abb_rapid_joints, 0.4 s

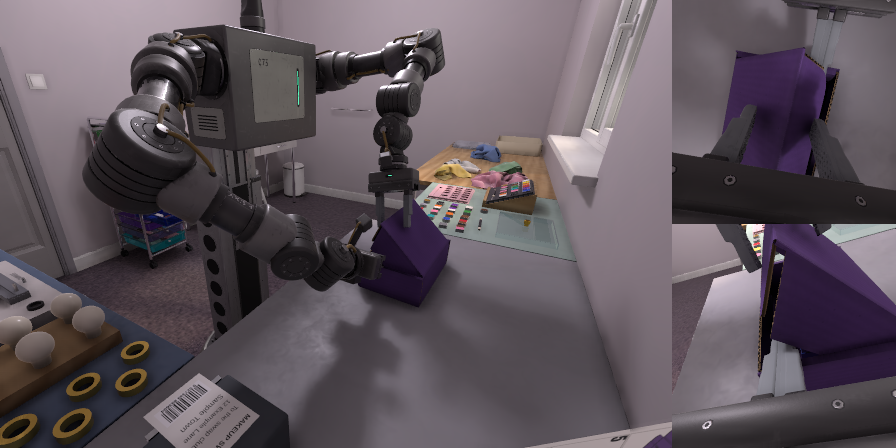R joints 66 46 -110 93 -2 30 -129, 486 -127 839, 3 93 -37, 100 -3 1, 0. L joints 101 0 -120 100 -41 -11 -86, 506 -64 911, 23 -35 -91, -97 3 -25, 55. Torso joints 748. Base. Camera 733 -733 1197, -46 80 -39, 86 50 2
T_ROB_R: MoveAbsJ [65.9,45.8,-110.3,92.7,-2.4,30.1,-128.8], vmax, fine, tool0;
T_ROB_R: g_MoveTo 0.0;
T_ROB_L: MoveAbsJ [100.8,0.4,-119.7,100.5,-40.9,-10.8,-86.4], vmax, fine, tool0;
T_ROB_L: g_MoveTo 54.9;
Set_torso [747.7];
Set_base [0.0,0.0,0.0];

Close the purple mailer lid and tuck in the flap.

T_ROB_R: MoveAbsJ [65.8,45.7,-110.5,92.3,-2.7,30.1,-128.8], vmax, fine, tool0;
T_ROB_L: MoveAbsJ [100.2,0.5,-119.8,98.5,-40.4,-9.0,-87.7], vmax, fine, tool0;
T_ROB_L: g_MoveTo 44.8;
